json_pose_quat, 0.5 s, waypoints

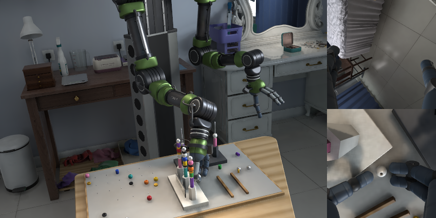R 578 -314 13, 0 0 -100, -56 83 0, 23, tips 0 -20 129, 12 19 130, -12 20 131. L 438 224 68, 66 0 -76, -75 6 -65, 126, tips 0 75 145, 12 -74 147, -12 -74 147. Base. Camera 1346 -957 670, -77 52 -37, 59 81 -9
{"right": {"position": [0.578, -0.314, 0.013], "rotation": [0.001, -0.292, 0.956, -0.002], "gripper": 0.023, "thumb": [0.000, -0.020, 0.129], "index": [0.012, 0.019, 0.130], "middle": [-0.012, 0.020, 0.131]}, "left": {"position": [0.438, 0.224, 0.068], "rotation": [0.253, -0.643, 0.681, -0.242], "gripper": 0.126, "thumb": [0.000, 0.075, 0.145], "index": [0.012, -0.074, 0.147], "middle": [-0.012, -0.074, 0.147]}, "base": [0.000, 0.000, 0.000]}

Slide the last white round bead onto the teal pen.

{"right": {"position": [0.578, -0.314, 0.012], "rotation": [0.000, -0.293, 0.956, -0.001], "gripper": 0.009, "thumb": [0.000, -0.013, 0.129], "index": [0.012, 0.011, 0.130], "middle": [-0.012, 0.012, 0.130]}, "left": {"rotation": [0.253, -0.643, 0.681, -0.241]}}
